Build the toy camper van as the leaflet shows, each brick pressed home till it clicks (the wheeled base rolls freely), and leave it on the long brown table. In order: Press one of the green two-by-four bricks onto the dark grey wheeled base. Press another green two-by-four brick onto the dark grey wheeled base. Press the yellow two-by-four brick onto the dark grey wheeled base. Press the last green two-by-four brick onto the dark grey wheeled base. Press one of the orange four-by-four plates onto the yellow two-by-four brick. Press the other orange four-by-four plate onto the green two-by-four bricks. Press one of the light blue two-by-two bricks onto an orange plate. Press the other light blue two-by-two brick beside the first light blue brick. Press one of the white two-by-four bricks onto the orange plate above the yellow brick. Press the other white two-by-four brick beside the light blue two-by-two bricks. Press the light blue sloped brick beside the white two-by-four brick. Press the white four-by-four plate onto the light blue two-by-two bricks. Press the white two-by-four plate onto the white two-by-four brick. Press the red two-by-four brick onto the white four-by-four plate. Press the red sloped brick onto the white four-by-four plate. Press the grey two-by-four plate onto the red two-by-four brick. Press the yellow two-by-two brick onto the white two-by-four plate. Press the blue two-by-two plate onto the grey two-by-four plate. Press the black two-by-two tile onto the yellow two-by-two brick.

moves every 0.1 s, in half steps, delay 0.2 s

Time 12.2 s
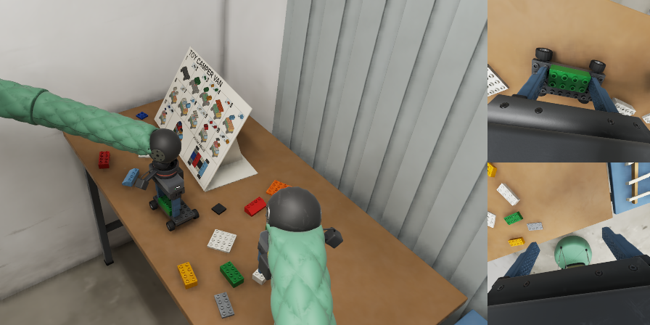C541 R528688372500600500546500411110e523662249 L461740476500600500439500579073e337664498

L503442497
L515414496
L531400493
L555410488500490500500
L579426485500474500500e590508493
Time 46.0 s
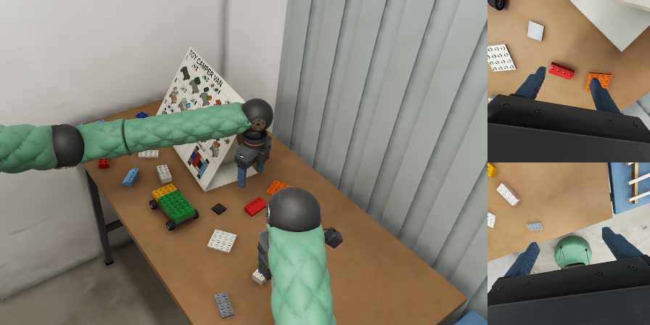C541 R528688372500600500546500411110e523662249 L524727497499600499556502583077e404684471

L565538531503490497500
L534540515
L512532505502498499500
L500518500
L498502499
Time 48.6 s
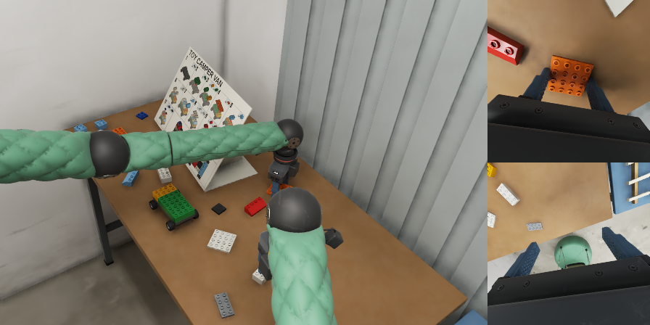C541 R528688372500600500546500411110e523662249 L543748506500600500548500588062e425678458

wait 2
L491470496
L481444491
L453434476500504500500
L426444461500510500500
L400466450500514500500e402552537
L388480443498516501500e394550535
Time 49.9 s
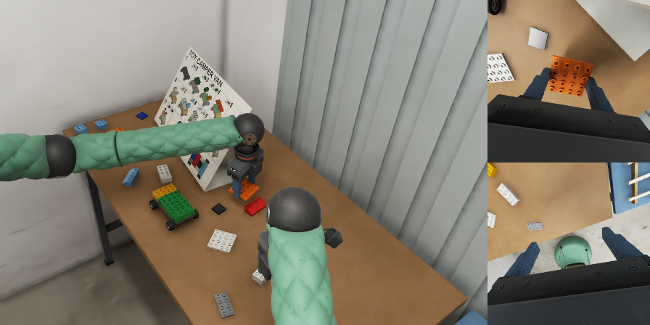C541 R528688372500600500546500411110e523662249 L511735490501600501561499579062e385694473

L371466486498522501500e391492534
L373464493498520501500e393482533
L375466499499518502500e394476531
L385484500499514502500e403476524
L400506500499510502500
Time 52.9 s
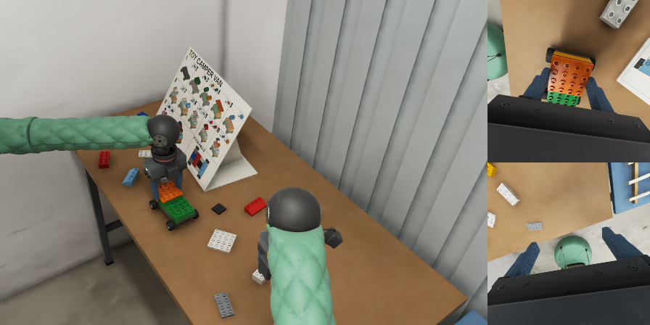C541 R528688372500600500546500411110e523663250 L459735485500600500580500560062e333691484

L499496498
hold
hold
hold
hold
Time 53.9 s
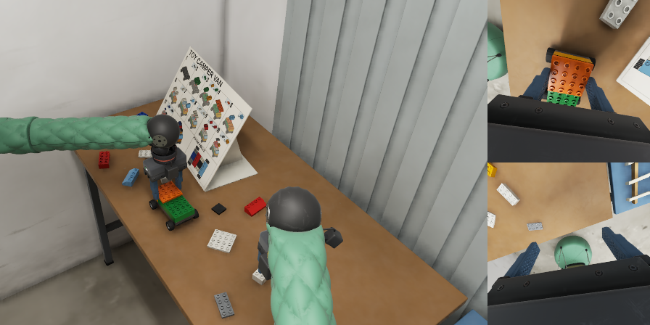C541 R528688372500600500546500411110e523663249 L459735486500600500580500560062e333691484

hold
hold
L498492499
L498480499
L499468498
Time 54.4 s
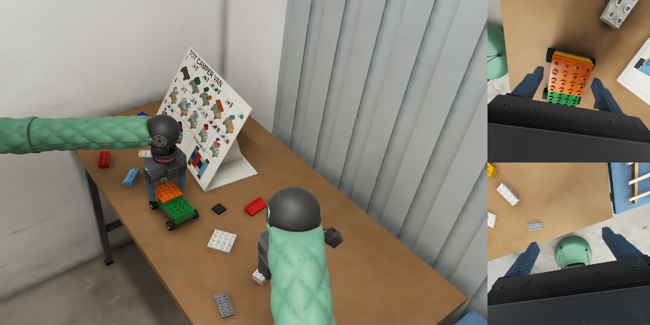C541 R528688372500600500546500411110e523663249 L459735485500600500580500560083e333690484

L499474498
hold
hold
L499498498500500500460
L499498498500500500460
L499498498500500500460
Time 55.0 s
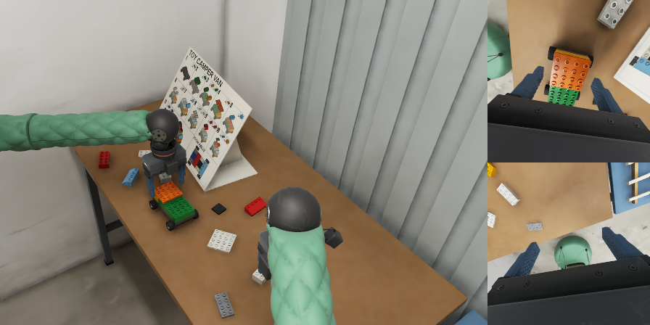C541 R528688372500600500546500411110e523663249 L459731485500600500580500560083e333689485

L499496498500500500473
hold
hold
hold
L498498499500500500504
hold
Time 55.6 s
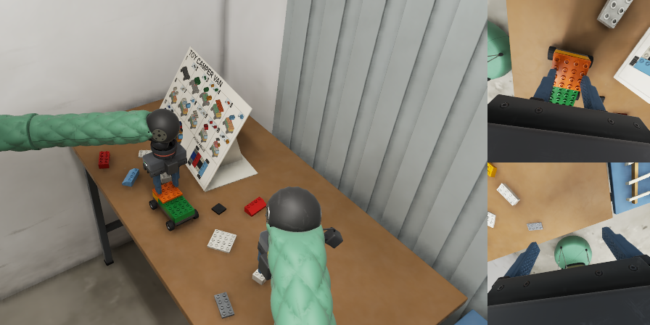C541 R528688372500600500546500411110e523663249 L459731486500600500580500560043e333689485

hold
hold
L499502496
L499510496
L499520496
L499520498
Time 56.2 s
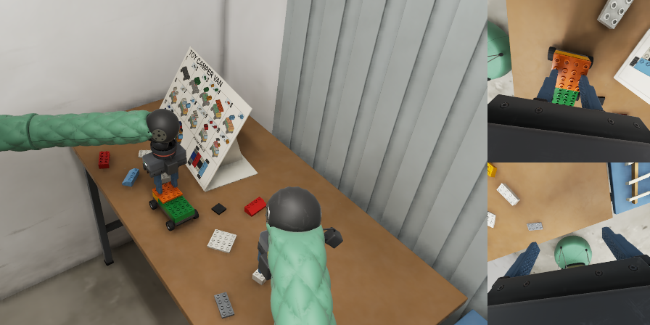C541 R528688372500600500546500411110e523663249 L459732485500600500580501560037e333690485

L499524498
L499528498
L498530501
L498532501
L498534501
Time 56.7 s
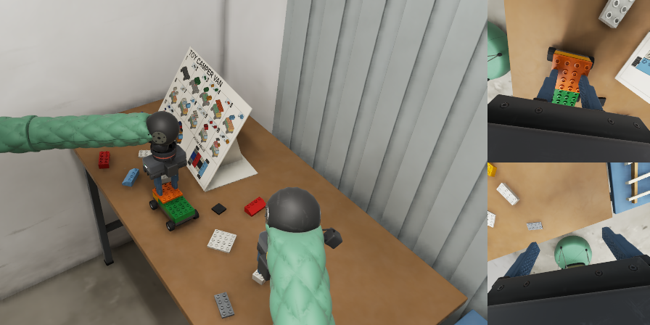C541 R528688371500600500546500411110e523663250 L459732485500600500580500560037e333690484

hold
hold
L498530499
L498514501
L498498501
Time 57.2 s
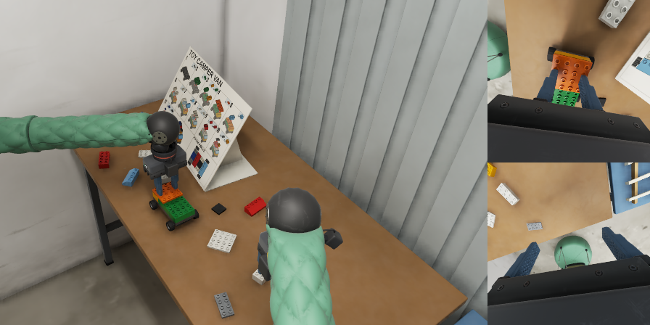C541 R528688371500600500546500411110e523663250 L459733485500600499580501560037e334691484

L498496501
hold
L496496495
hold
hold
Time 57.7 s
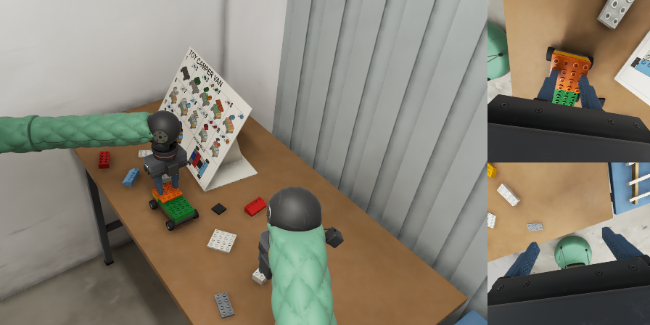C541 R528688372500600500546500411110e523663250 L459733486500600499580501560037e333690485

hold
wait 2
L499498498
L499508498
L499522498
L498530499
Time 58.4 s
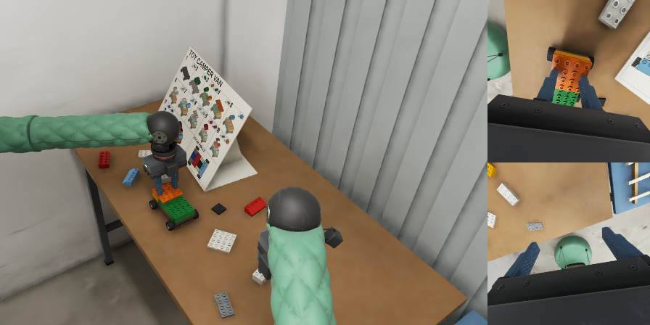C541 R528688372500600500546500411110e523663249 L459733485500600500580501560038e333690484

L498534499
L498538499
L499540498
L498540499
L500500500
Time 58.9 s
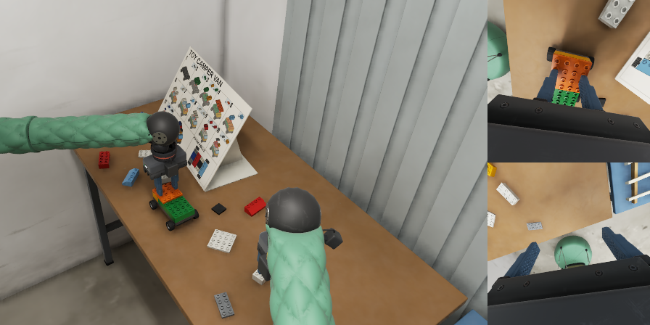C541 R528688372500600500546500411110e523663250 L459733485500600500580500560038e333691484

hold
hold
hold
R496496495 L497500497
hold
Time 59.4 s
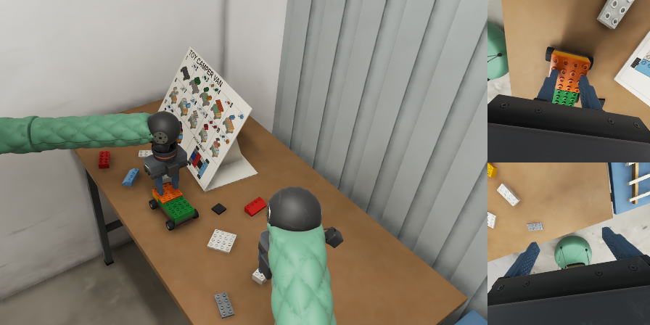C541 R528688372500600500546500411110e523663250 L459733486500600500580500560037e333691484

hold
L492476507500500500540
L481458520
L461460553
L442482581
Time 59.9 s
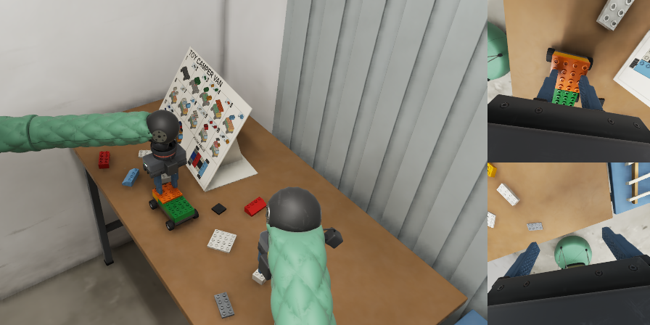C541 R528688372500600500546500411110e523663249 L458730488500600500580500560046e332689485

L428500604500498500500
L425508607e444456516
L424510612e448454515
L424510610
L424510610502498499500
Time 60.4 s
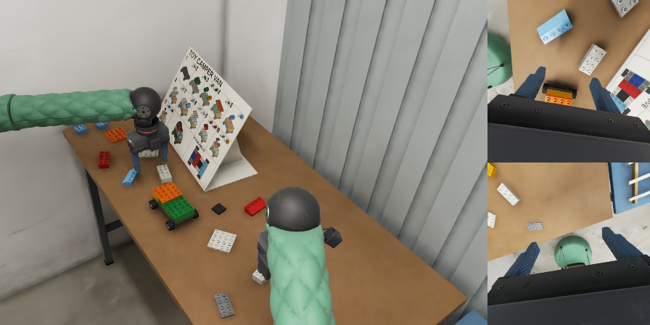C541 R528688372500600500546500411110e523662249 L441729513500600500580500560078e316676490

L424510610
L424510610500498500500
L424510610500498500500
L424510610
L425510607
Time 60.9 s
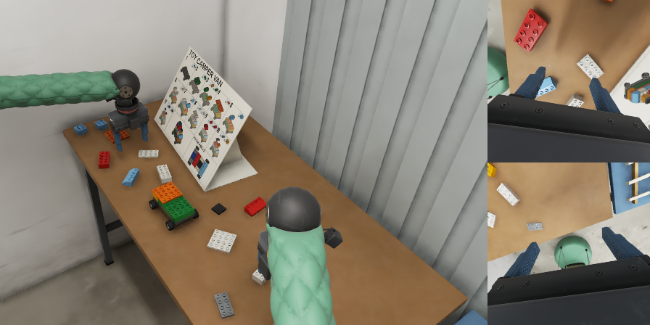C541 R528688372500600500546500411110e523662249 L421733541500600499579500562078e304666492

L429508600502498499500
L440508586e510496505
L455516561
L475520534
L489514512
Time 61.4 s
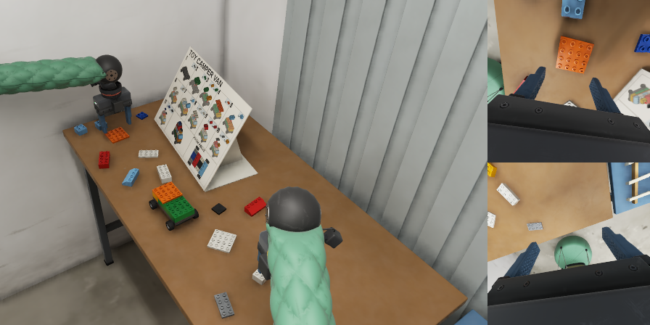C541 R528688372500600500546500411110e523663249 L406736564501600499578500562078e301662493

hold
L498496499
hold
L499500496
L501512498
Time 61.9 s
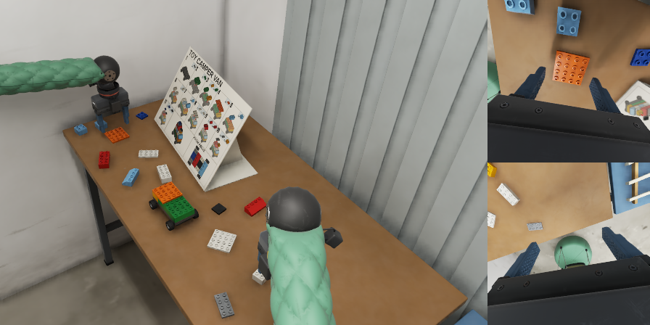C541 R528688372500600500546500411110e523663249 L403739567501600500578500562078e302662493

L504526499500498500500
L504534499
L501532498
L498524499
L497514497
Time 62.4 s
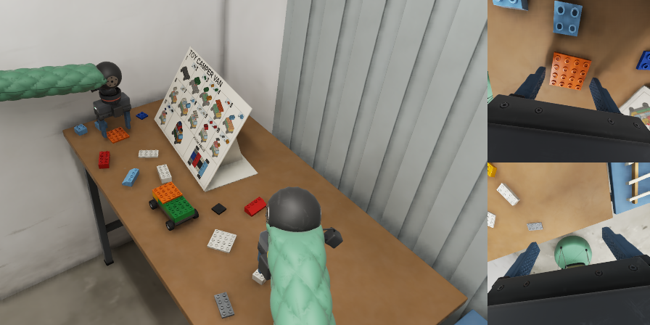C541 R528688372500600500546500411110e523663249 L404745567500600500578500563078e304666492

hold
hold
L498496499500500500460
L499496498500500500460
L499496496500500500460
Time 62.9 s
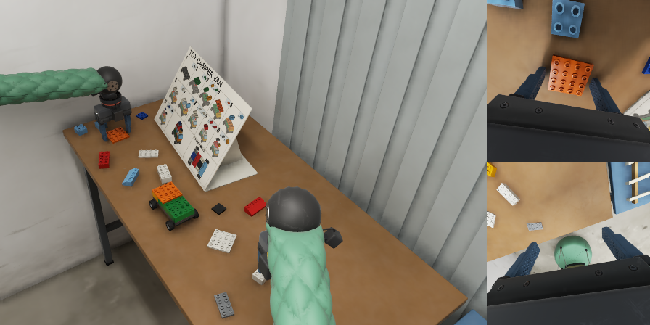C541 R528688372500600500546500411110e523663249 L404748567501600500578500563074e305668492

L497496497500500500490
L498496499500500500490
L498496499500500500490
hold
hold
hold
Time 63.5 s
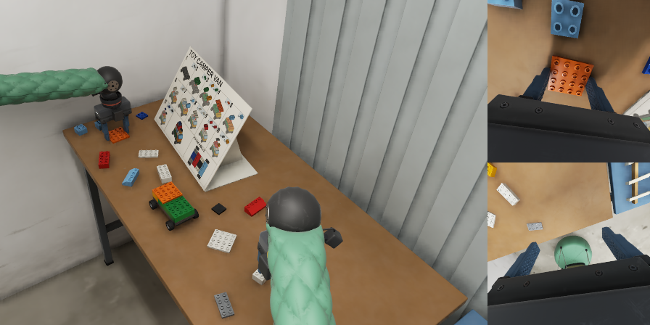C541 R528688372500600500546500411110e523663249 L404748567500600500578500563062e305668492

hold
hold
hold
L497496497
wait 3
L506468486
L516444470
L538436439
L560454405500502500500
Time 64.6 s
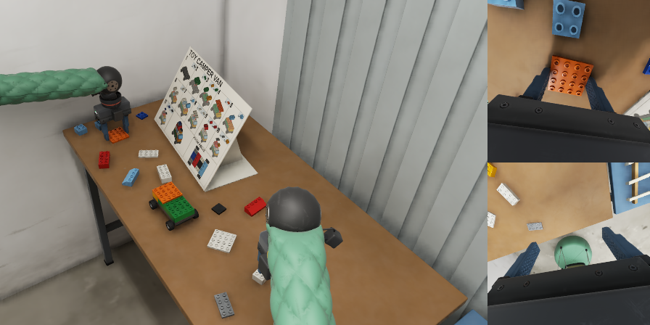C541 R528688372500600500546500411110e523663249 L405745566500600500578500563062e303665492

L573464385
L574470383
L576470382e541534496
L576472382e546538495
L576472382500502500500
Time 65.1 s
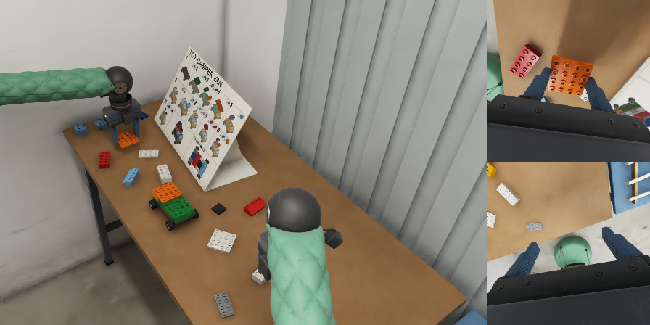C541 R528688372500600500546500411110e523663249 L420736544500600500578500562062e304667492

L575472380
L574472381
L577470380500502500500
L576472382
L575472380
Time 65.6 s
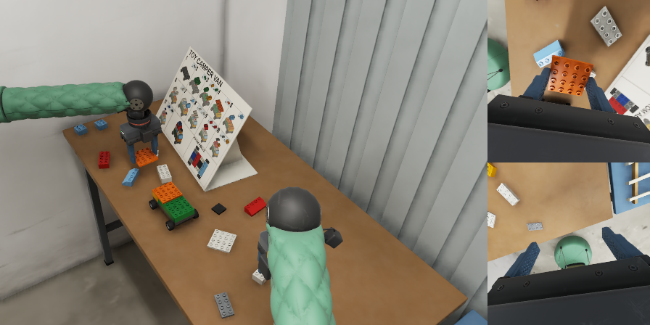C541 R528688372500600500546500411110e523663249 L439729515500600500579500562062e315676490

L575472380e592550481
L576476382498502501500e596546478
L567496395
L558518406
L536538437
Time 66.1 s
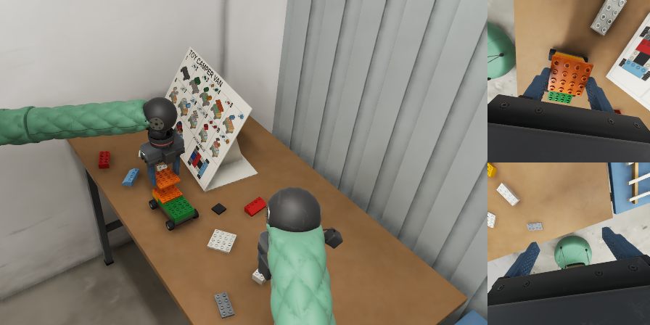C541 R528688372500600500546500411110e523663249 L459723486500600500580500561062e334688486

L517540472
L504532491
hold
L499500498
hold
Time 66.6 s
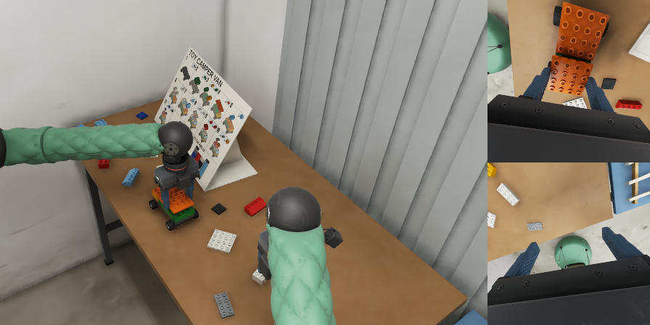C541 R528688372500600500546500411110e523663250 L468731472499600500580501560062e344696481

hold
hold
L498504499
L496510501
L496510501
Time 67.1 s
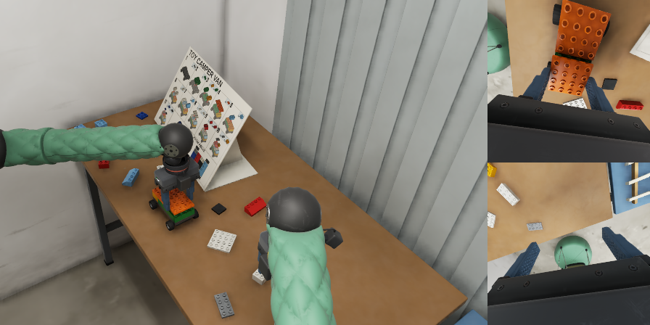C541 R528688372500600500546500411110e523663249 L468732472500600500580500560062e344696480

L498506501
L499504498
L499502498
L500502500
L502502501
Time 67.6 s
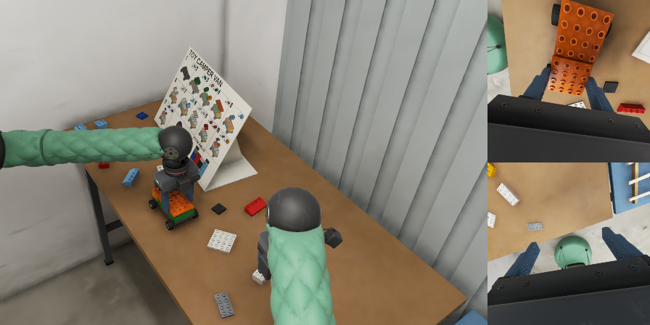C541 R528688372500600500546500411110e523663249 L468734473500600500580500560062e343697480

L502506501500500500500
L500510500
L498512499
hold
L497510497
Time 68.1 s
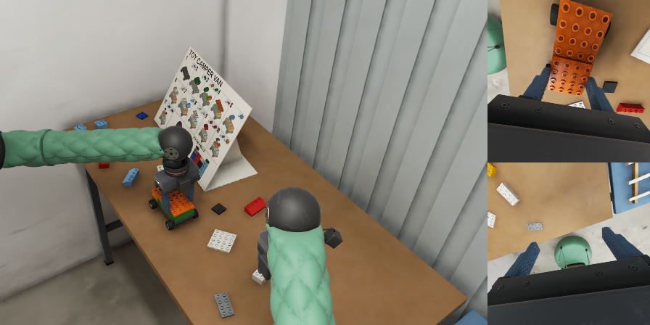C541 R528688372500600500546500411110e523663250 L468734473500600500580500560062e343697480

L497508497
hold
hold
L499496498500500500500
hold
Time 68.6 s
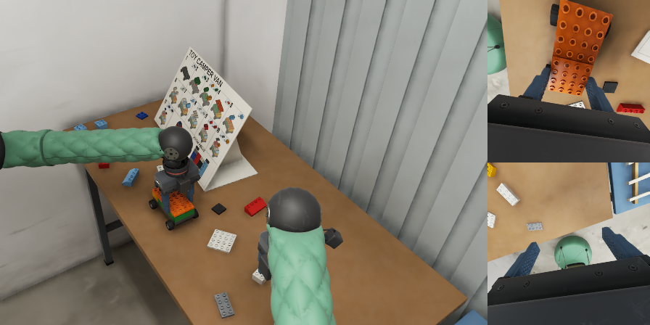C541 R528688372500600500546500411110e523663250 L468735473500600500580500560062e343697480

hold
hold
L497496497500500500521
hold
hold
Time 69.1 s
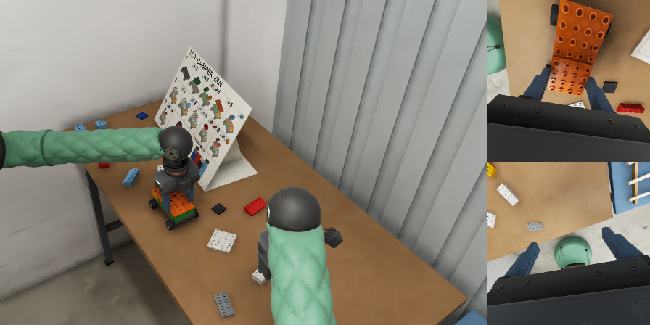C541 R528688372500600500546500411110e523663249 L468735473500600500580500560062e343697480

hold
hold
L499484498
L499470498500500500460
L498472499500500500460
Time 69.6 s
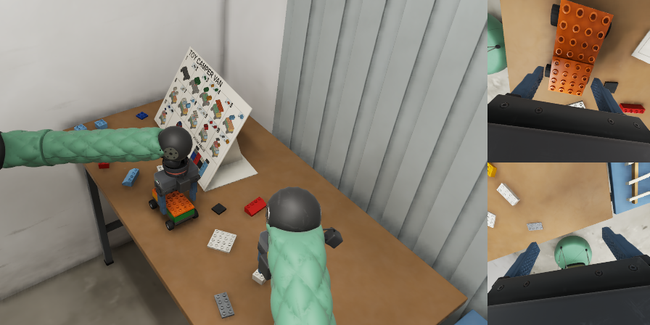C541 R528688372500600500546500411110e523663249 L468734473500600500580500560083e343697480

L497486497500500500460
hold
L499498496500500500475
L499498498
hold
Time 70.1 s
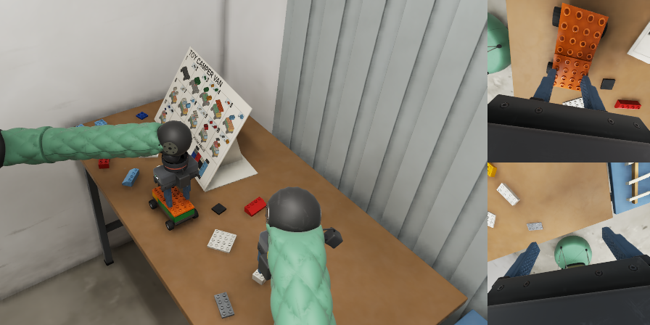C541 R528688372500600500546500411110e523663249 L468731473500600500580500560037e343696481

L499502498
L499508496
L499516496
L499520498
L498522499
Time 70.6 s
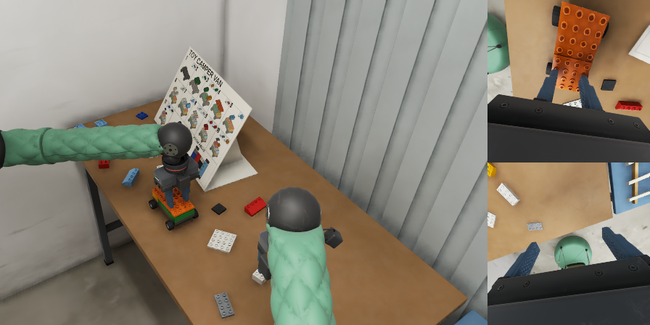C541 R528688372500600500546500411110e523663249 L468732473500600500580500560037e343696480

L498526499
L498528499
L498530499
L498532499
L498534501
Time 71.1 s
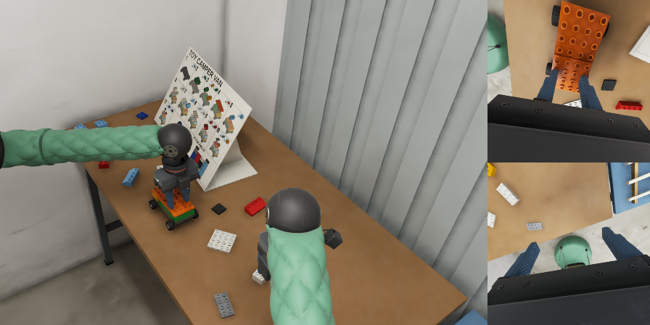C541 R528688372500600500546500411110e523663250 L468732473500600500580500560037e343697480

L498536501
L498532501
L498514501
L498496501
L498490501
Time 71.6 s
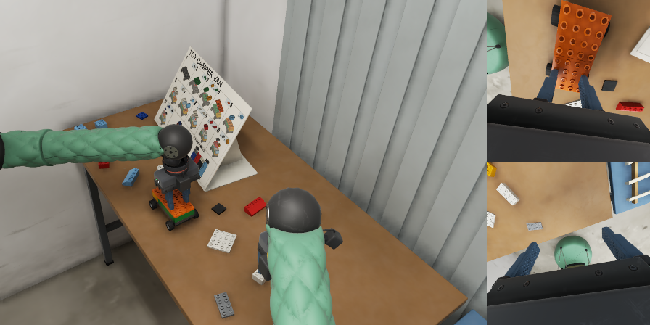C541 R528688372500600500546500411110e523663250 L468733473500600500580500560037e344697480

hold
hold
hold
hold
hold
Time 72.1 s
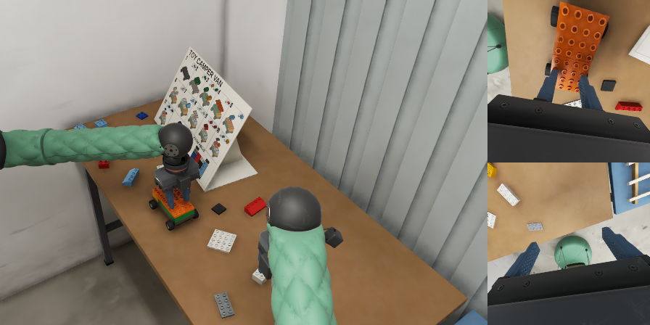C541 R528688372500600500546500411110e523662249 L468732473500600500580500560037e343697480

hold
hold
L499498498
hold
hold
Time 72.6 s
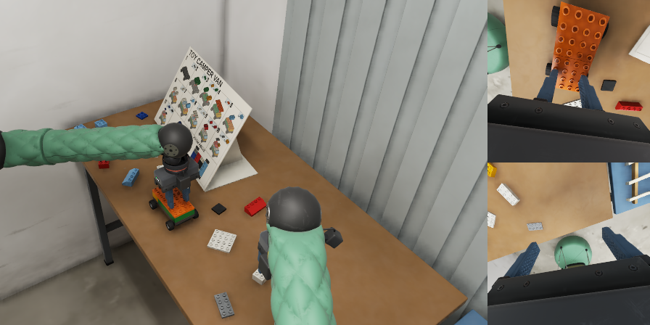C541 R528688372500600500546500411110e523663249 L468732473500600500580500560037e343697480

L492474507502500499508
L477454521
L450458550500498500500e460464526
L424484574500496500500
L405500594500496500500
L403506595500496500500
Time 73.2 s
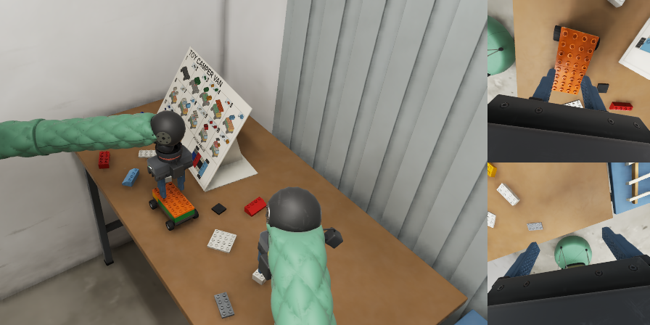C541 R528688372500600500546500411110e523662249 L461726480500600500579500561045e339693483

L401508598500494500500
L402508599500494500500
L402508599500494500500e422438517
L402508599500494500500
L403508597500494500500
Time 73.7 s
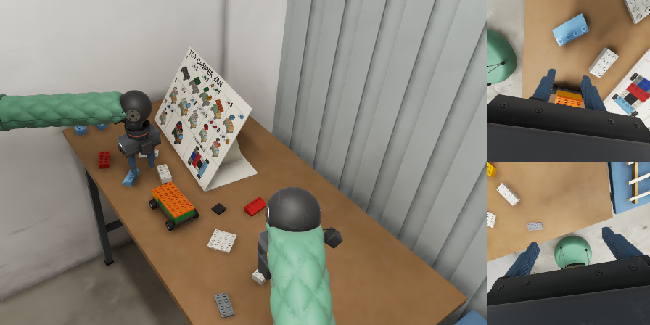C541 R528688372500600500546500411110e523663249 L434729508500600500576500565045e308674489

L400508600500494500500
L399508598501494502500
L401508598502494501500
L403508595502496499500
L401508598500496500500
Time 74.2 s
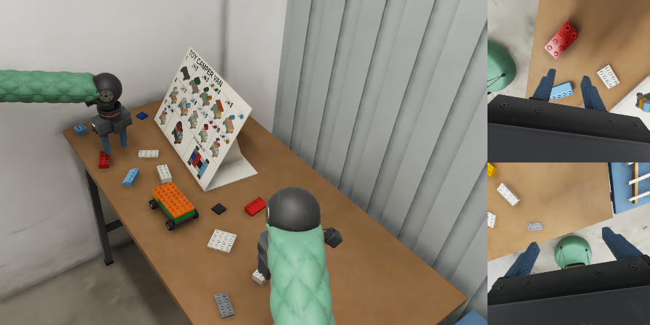C541 R528688372500600500546500411110e523663249 L409732533500600500573500568045e291655492

L399508598500494500500
L401508596e484460503
L405506590502496501500e490468503
L415506579502496501500
L438512553
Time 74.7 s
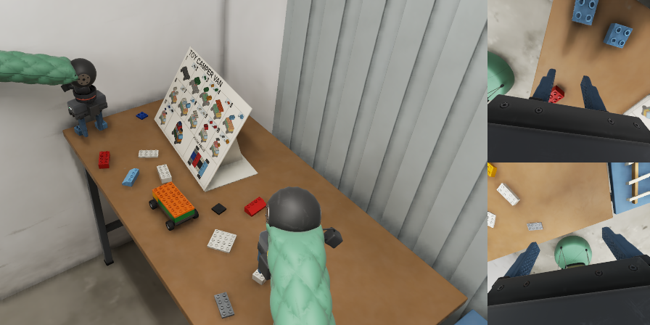C541 R528688372500600500546500411110e523663249 L387735556500600499571500571045e284640493

L460518533500498500500
L480514510
hold
hold
hold
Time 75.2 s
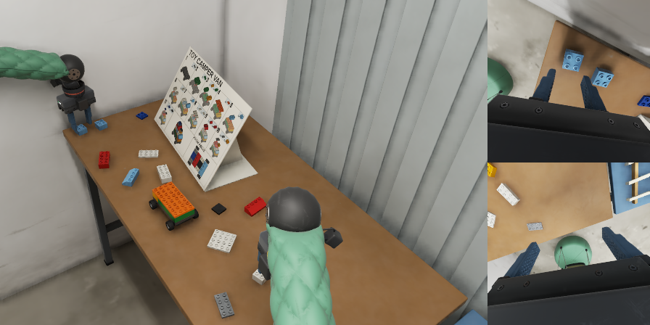C541 R528688372500600500546500411110e523663249 L376739567500600500569500572045e283638493

L484506511509500508500
L474520524515500514500
L479532521512500511500
L490532507
L496522499502500501500
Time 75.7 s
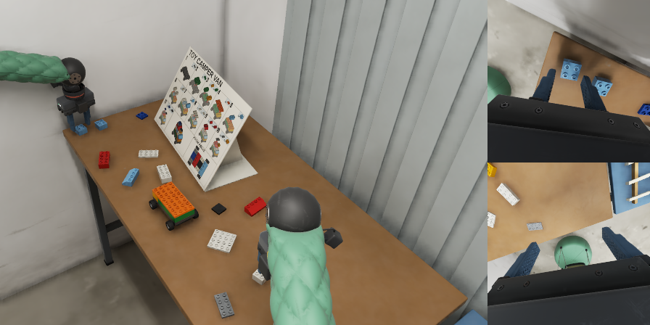C541 R528688372500600500546500411110e523663249 L373742570494600505569500572045e283640492

hold
L497494497
L496494495500500500460
L497496497500500500460
L495496497500500500460
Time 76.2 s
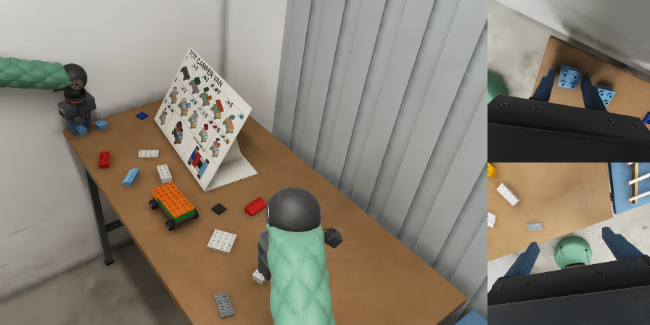C541 R528688372500600500546500411110e523663249 L373747570493600507569500572045e284645492

L495496497502500499465
hold
hold
hold
hold
